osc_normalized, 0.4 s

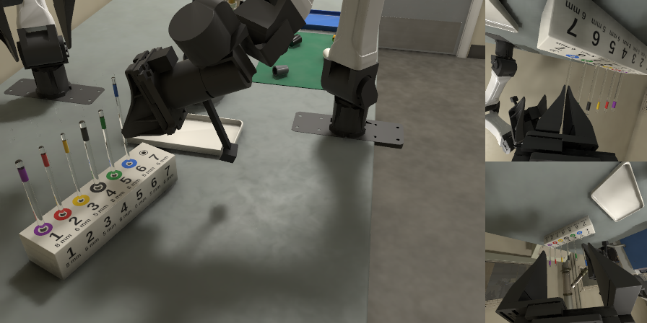R 240 -163 190, 36 41 -84, -77 64 -1, 75. L 310 -2 109, 9 -92 -38, 100 9 0, 4. Camera 823 287 491, -77 -19 -61, -23 97 0

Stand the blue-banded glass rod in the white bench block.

[0.000, 0.000, 0.000, 0.000, 0.000, 0.000, -1.00, 0.005, 0.001, -0.087, 0.000, 0.019, 0.016, 1.00]
